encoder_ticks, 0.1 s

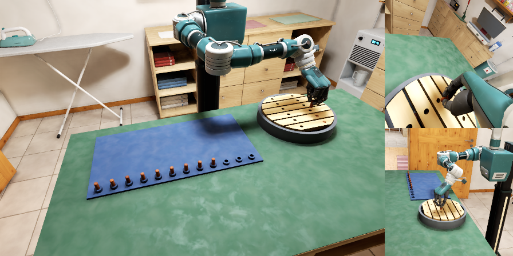R joints 84 -5 -89 88 49 -78 71, 487 265 110, 0 0 -100, 90 43 0, 4, tips 15 36 124, 23 53 126, 6 57 125, -10 40 61, -21 40 55. Torso joints 655. Base. Camera 1127 -380 586, -78 17 -61, 24 97 -4
3007,1988,1034,3051,2611,1159,2860,4,15,36,124,23,53,126,6,57,125,-10,40,61,-21,40,55,655,0,0,2048

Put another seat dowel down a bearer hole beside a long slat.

3003,1982,1032,3046,2604,1162,2863,0,15,39,124,24,51,126,6,56,124,-10,40,62,-21,40,55,655,0,0,2048
